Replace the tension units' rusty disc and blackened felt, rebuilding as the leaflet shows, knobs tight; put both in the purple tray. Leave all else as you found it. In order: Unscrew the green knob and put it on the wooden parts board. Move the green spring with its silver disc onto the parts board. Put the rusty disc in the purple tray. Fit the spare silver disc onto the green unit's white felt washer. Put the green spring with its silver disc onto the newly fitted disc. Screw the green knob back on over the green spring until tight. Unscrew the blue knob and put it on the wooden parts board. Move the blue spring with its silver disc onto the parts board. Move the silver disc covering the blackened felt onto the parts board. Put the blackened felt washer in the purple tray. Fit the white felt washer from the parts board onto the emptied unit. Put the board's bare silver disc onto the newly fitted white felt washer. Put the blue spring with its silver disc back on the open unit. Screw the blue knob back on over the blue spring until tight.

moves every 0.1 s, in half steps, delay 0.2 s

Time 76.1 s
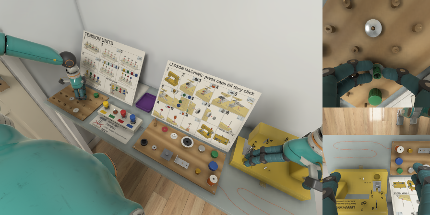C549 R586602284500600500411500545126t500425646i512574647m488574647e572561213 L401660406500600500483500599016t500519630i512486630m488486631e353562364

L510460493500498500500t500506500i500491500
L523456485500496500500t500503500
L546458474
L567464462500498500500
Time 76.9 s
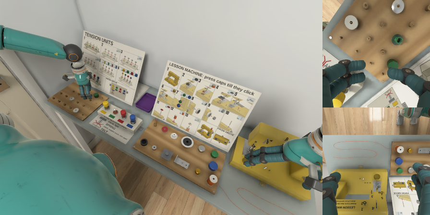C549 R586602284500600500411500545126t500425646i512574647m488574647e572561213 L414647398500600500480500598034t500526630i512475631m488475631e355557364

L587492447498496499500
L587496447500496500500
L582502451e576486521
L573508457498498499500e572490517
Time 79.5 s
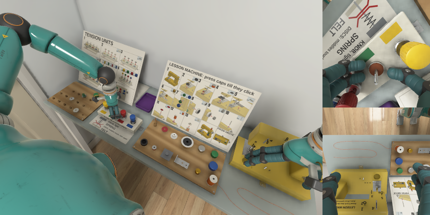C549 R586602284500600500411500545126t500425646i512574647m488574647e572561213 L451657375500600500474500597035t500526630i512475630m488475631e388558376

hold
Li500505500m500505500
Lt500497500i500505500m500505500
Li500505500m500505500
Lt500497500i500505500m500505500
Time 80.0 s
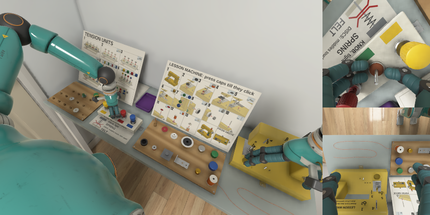C549 R586602284500600500411500545126t500425646i512574647m488574647e572561213 L451657375500600500474500597025t500522630i512480630m488480631e388558376

Lt500497500i500505500m500505500
Lt500496500i500505500m500505500
Lt500501499i500505500m500501499
L500500500t500499498i500501499m500502498
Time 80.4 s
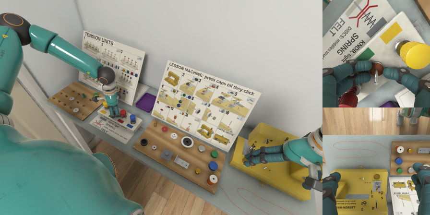C549 R586602284500600500411500545126t500425646i512574647m488574647e572561213 L451657375500600500474500597018t500520630i512486631m488484632e388558376

Lt500496497i500502498m500503497
Lt500496498i500501498m500503498
Lm500503499
hold
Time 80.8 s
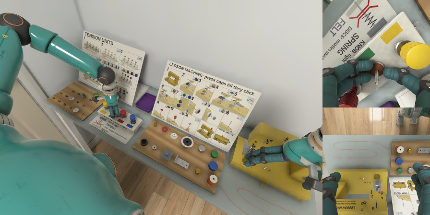C549 R586602284500600500411500545126t500425646i512574647m488574647e572561213 L451657375500600500474500597018t500520630i512486631m488484631e388558376

hold
Lt500498499i500501499m500502499
Lt500501500i500500501m500500499
Lt500502500i500498500m500498500
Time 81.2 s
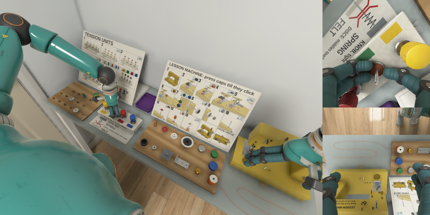C549 R586602284500600500411500545126t500425646i512574647m488574647e572561213 L451657375500600500474500597018t500520630i512486630m488484631e388558376

Lt500503500i500497500m500497500
Lt500505500i500492500m500493500
Lt500505500i500491500m500492500
Li500492500
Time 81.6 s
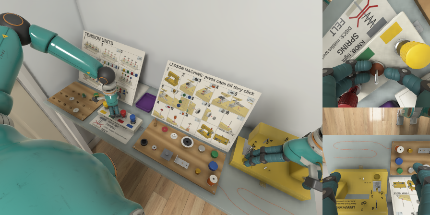C549 R586602284500600500411500545126t500425646i512574647m488574647e572561213 L451657375500600500474500597022t500522630i512484630m488482631e388558376

hold
Li500498500
hold
hold
hold
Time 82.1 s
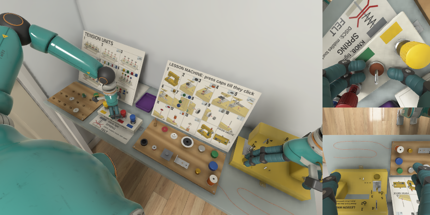C549 R586602284500600500411500545126t500425646i512574647m488574647e572561213 L451657375500600500474500597035t500526630i512475631m488475631e388558376

Lt500494500i500504500m500505500
Li500505500
Lt500495500i500505500m500505500
Lt500497500i500505500m500505500
Li500505500m500505500
Lt500498500i500505500m500505500
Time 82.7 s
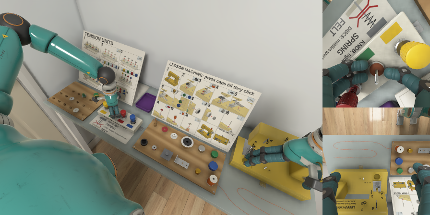C549 R586602284500600500411500545126t500425646i512574647m488574647e572561213 L451657375500600500474500597024t500521630i512480631m488480631e388558376

Lt500497500i500505500m500505500
Lt500496500i500505500m500505500
Lt500496500i500505500m500505500
Lt500499499i500501499m500502499
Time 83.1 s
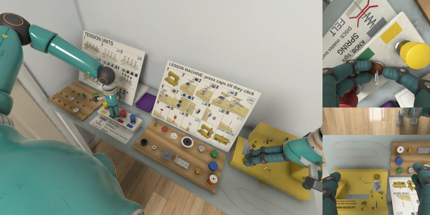C549 R586602284500600500411500545126t500425646i512574647m488574647e572561213 L451657375500600500474500597016t500518630i512485631m488485631e388558376

Lt500497497i500502497m500503497
Li500502498
Lt500495498i500504499m500504498
Lt500495498
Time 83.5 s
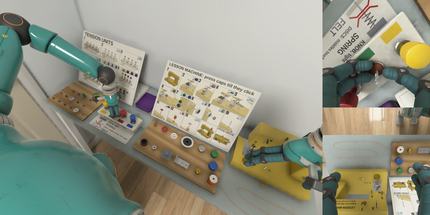C549 R586602284500600500411500545126t500425646i512574647m488574647e572561213 L451657375500600500474500597016t500519630i512486630m488486631e388557376

hold
hold
L500492500
L500484500
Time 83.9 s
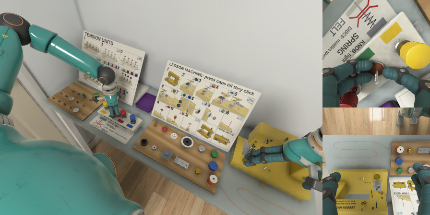C549 R586602284500600500411500545126t500425646i512574647m488574647e572561213 L451657375500600500474500597016t500519630i512486631m488486631e388557376

L500478500e495486496
L500480500e499484492
L500478500
L500480500
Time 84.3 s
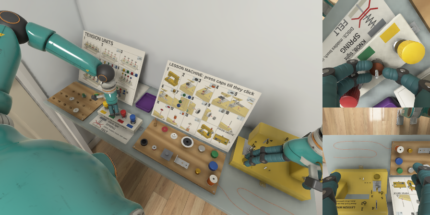C549 R586602284500600500411500545126t500425646i512574647m488574647e572561213 L451653375500600500474500597016t500519630i512486631m488486631e387556376

L502476501
L501476498
L506468502500502500500
L517464507500504500500
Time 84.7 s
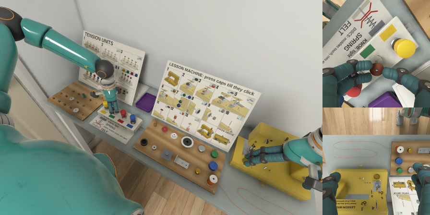C549 R586602284500600500411500545126t500425646i512574647m488574647e573561213 L451649375500600500474500597016t500519630i512486631m488486631e386553374

L543470516500504500500
L566478525500506500500
L583488533500506500500
L590494536500506500500
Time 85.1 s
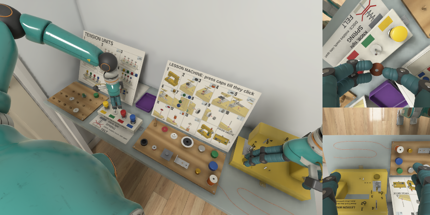C549 R586602284500600500411500545126t500425646i512574647m488574647e573561213 L458642377500600500477500597016t500519630i512486631m488486631e388551374

L594498541500506500500
L590500546501506498500
L577504553501506498500e575526495
L560508561501506498500
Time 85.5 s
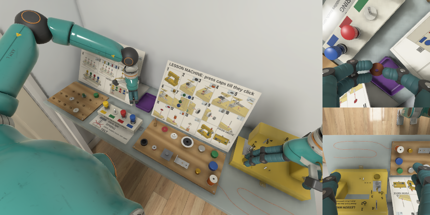C549 R586602284500600500411500545126t500425646i512574647m488574647e573561213 L477641386499600499481501598016t500519630i512486631m488486631e406554375

L539514555503506500500
L526522543503506500500
L514522525501504498500
L506520509501504498500
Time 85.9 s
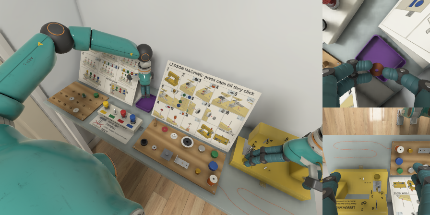C549 R586602284500600500411500545126t500425646i512574647m488574647e572561213 L489643397499600500486500599016t500519630i512486631m488486631e420562374

L500512503
hold
Li500504498
hold
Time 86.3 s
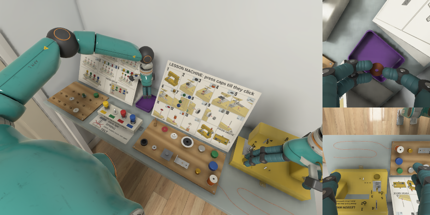C549 R586602284500600500411500545126t500425646i512574647m488574647e572561213 L490647399500600500488500599016t500519630i512486631m488486631e423566374

L500502503502500501500
L500512507510500503500
L501526513520500502500
L499544514523500502500
L498558513523500502500
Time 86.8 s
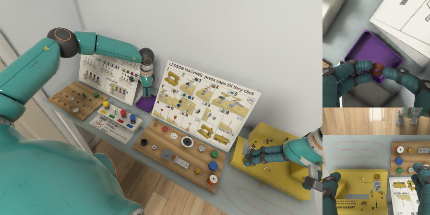C549 R586602284500600500411500545126t500425646i512574647m488574647e572561213 L490648401499600505488494599016t500519630i512486631m488486631e423565374

L500556507518500503500
L500544503509500501500
L500530500504500501500
L498520499
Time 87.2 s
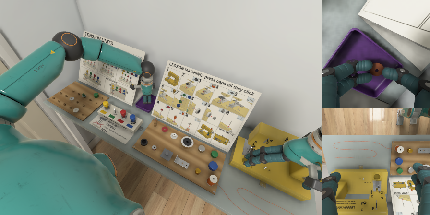C549 R586602284500600500411500545126t500425646i512574647m488574647e572561213 L490660403497598520489480597016t500519630i512486631m488486631e426568374

L500510500
hold
hold
hold
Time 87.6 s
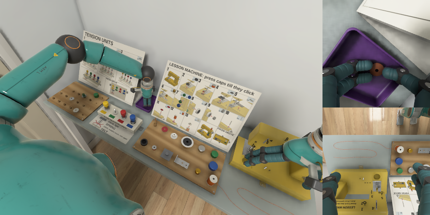C549 R586602284500600500411500545126t500425646i512574647m488574647e572561213 L490663403497598521488479597016t500519630i512486631m488486631e428570374

Lt500498499i500502498m500502499
Lt500501500i500501500m500501500
Lt500502500i500498500m500498500
Lt500503500i500497500m500497500
Lt500503500i500494500m500494500
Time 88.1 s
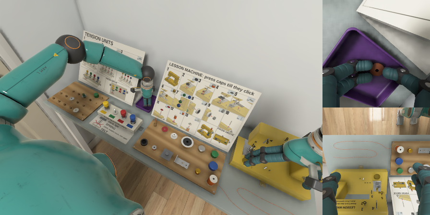C549 R586602284500600500411500545126t500425646i512574647m488574647e572561213 L490663403497598521488479597016t500519630i512486631m488486631e427570374

Lt500501500
hold
Lt500499499
hold
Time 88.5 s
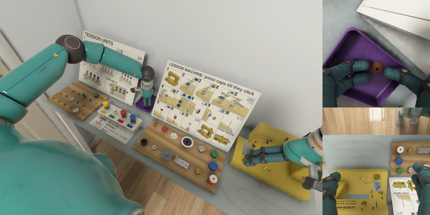C549 R586602284500600500411500545126t500425646i512574647m488574647e572561213 L490663403497598521488479597024t500522630i512481631m488481631e427570374

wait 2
L501484498t500504500i500496499m500496499
L500468497498500499500t500505500i500495499m500495499
L494452488
L484448474497498500500
L472448450496498499500
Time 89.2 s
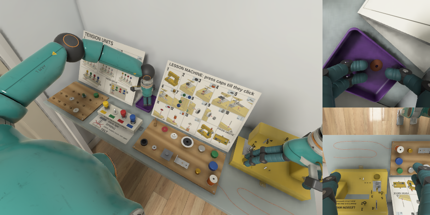C549 R586602284500600500411500545126t500425646i512574647m488574647e572561213 L490660403497598521488479597029t500524629i512477630m488477630e427568374

L459452431496498499500
L453456419496498499500e453438493
L447466417494498501500e453446493
Re499496502 L432476431493500500500e441458497
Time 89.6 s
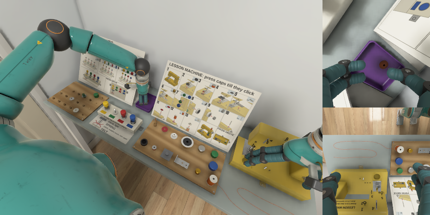C549 R586602284500600500411500545126t500425646i512574647m488574647e572561213 L484649393498598519487481597034t500526629i512475630m488475630e418557374

L416486449493500500500
L404492475493498500500
L396496497494498501500
L395500513494498501500
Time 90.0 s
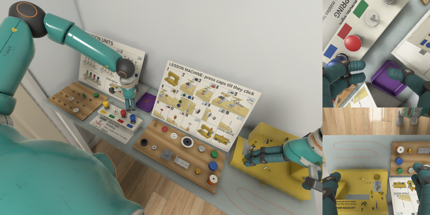C549 R586602284500600500411500545126t500425646i512574647m488574647e572560213 L469643378499599515487485598034t500526629i512475630m488475630e405548372

L396500521494498501500
L397502527494498501500e395506481
L397502529494500501500e398508473
L399502531496500499500e402516469
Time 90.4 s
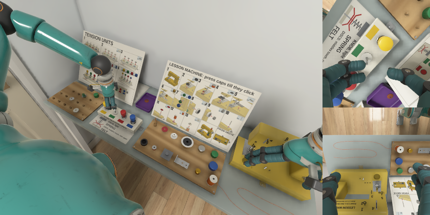C549 R586602284500600500411500545126t500425646i512574647m488574647e572560213 L447642380499599511485488598034t500526629i512475630m488475630e382547371

L398504532496498499500e400528465
L399506533494498501500e408534463
L398508535
L398512535497500500500
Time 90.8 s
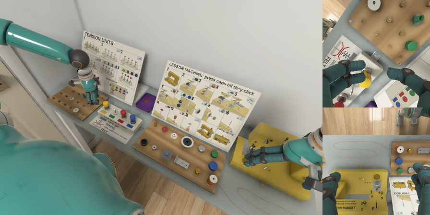C549 R586602284500600500411500545126t500425646i512574647m488574647e572561213 L425643387499600508485492598034t500526629i512475630m488475630e360551364

L401518535496498499500
L403526536496498499500
L409534533496498499500
L427544526
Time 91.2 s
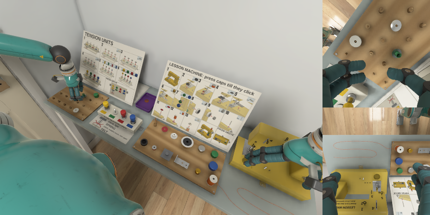C549 R586602284500600500411500545126t500425646i512574647m488574647e572560213 L403645394500600504484496599034t500526629i512475630m488475630e344558355

L446550520497500500500
L469548512496500502500
L486542505
L496532502
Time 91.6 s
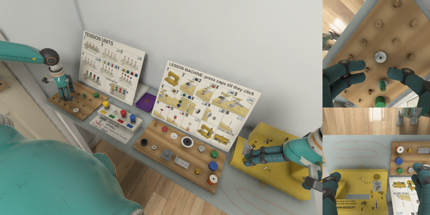C549 R586602284500600500411500545126t500425646i512574647m488574647e572560213 L386655400500600501483499599034t500526629i512475630m488475630e339561352

L499520502e501512506
L500510500
hold
hold
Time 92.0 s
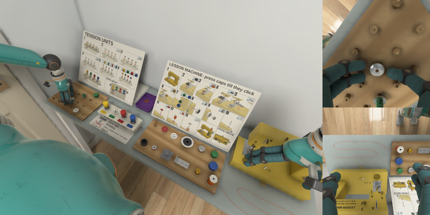C549 R586602284500600500411500545126t500425646i512574647m488574647e572561213 L385662401500600500483500599034t500526629i512475630m488475630e341563355

hold
L502500501t500494500i500504500m500504500
L503500502m500505500
Lt500495500i500505500
Lt500497500i500505500m500505500
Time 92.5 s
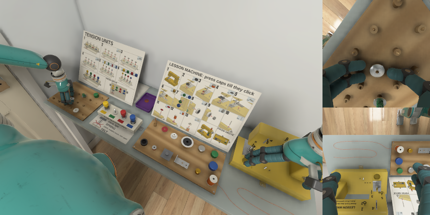C549 R586602284500600500411500545126t500425646i512574647m488574647e572561213 L385662401500600500483500599032t500525629i512476630m488476630e341564355

Li500504500m500505500
Lt500498500i500504500m500505500
Lt500497500i500504500m500505500
Lt500497500i500504500m500505500
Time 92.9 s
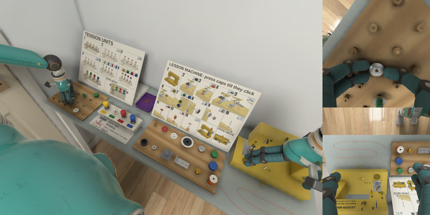C549 R586602284500600500411500545126t500425646i512574647m488574647e572561213 L385662401500600500483500599021t500519629i512482630m488482630e341564355

Lt500496500i500504500m500505500
Lt500501500i500501500m500500499
Lt500499498m500500499
hold
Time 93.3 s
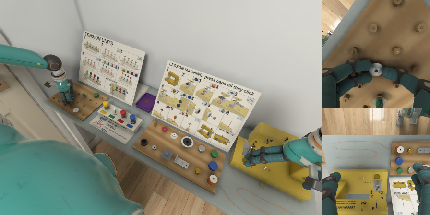C549 R586602284500600500411500545126t500425646i512574647m488574647e572561213 L385662401500600500483500599014t500517630i512485631m488487631e341564355

Lt500498499i500501500m500501500
hold
hold
L500490500
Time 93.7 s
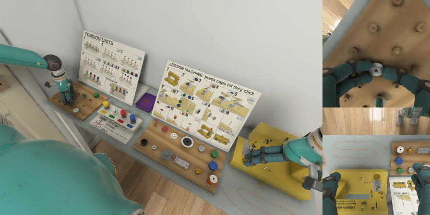C549 R586602284500600500411500545126t500425646i512574647m488574647e572561213 L385662401500600500483500599014t500517629i512485630m488487630e341564355

L501480498
L508470496
L519464494
L542462486498500499500
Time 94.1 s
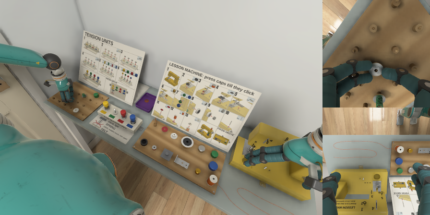C549 R586602284500600500411500545126t500425646i512574647m488574647e572561213 L385660401500600500483500598014t500517629i512486631m488487630e340563354

L565464475
L582468468t500498500i500502499m500502500
L592472465
L593476464e547480534
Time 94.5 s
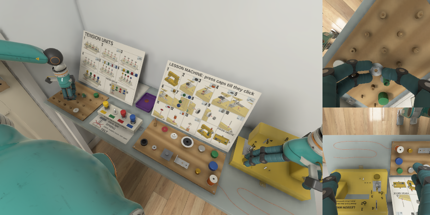C549 R586602284500600500411500545126t500425646i512574647m488574647e572561213 L393652398500600500483500599014t500517629i512486631m488487630e341562354

L593480464
L596482463
L596486463
L596488463
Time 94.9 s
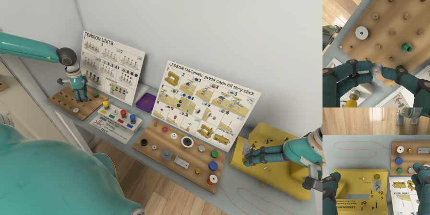C549 R586602284500600500411500545126t500425646i512574647m488574647e572561213 L413647390500600500483500599014t500517630i512486631m488487631e350558361

L596490463500500500500
L590494464e582486530
L583498467e581488524
L569506473e565498520
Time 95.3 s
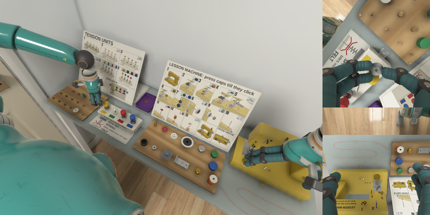C549 R586602284500600500411500545126t500425646i512574647m488574647e572561213 L434644382500600500483500599014t500517630i512486631m488487631e366556370

L551512480e551504515
L530516489e533504509
L511518495
L503510500
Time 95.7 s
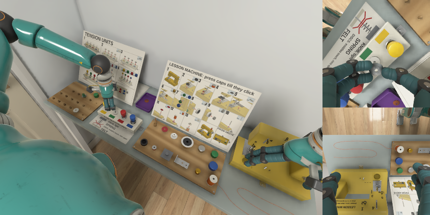C549 R586602284500600500411500545126t500425646i512574647m488574647e572560213 L450645375500600500483500599014t500517630i512486631m488487631e381555374

hold
hold
L500500500
hold
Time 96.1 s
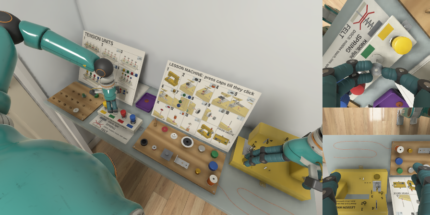C549 R586602284500600500411500545126t500425646i512574647m488574647e572560213 L451647375500600500483500599014t500517630i512486631m488487631e383556375

L500502503
hold
L500504503
L500508500
L500510500
L500510500
